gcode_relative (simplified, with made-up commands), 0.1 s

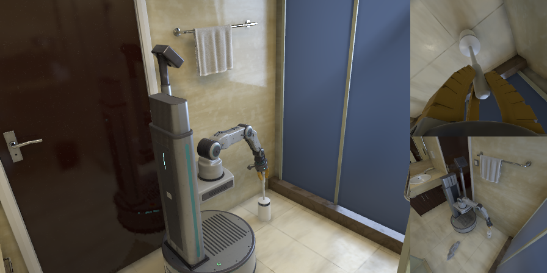R 618 115 364, 26 5 -96, 31 94 14, 21. Camera -826 -1205 1508, 54 75 -38, 79 -61 -8

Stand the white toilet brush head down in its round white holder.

G91 G1 X0.6 Y-0.4 Z-4.9 A0.0 B0.0 C0.0 S3.5
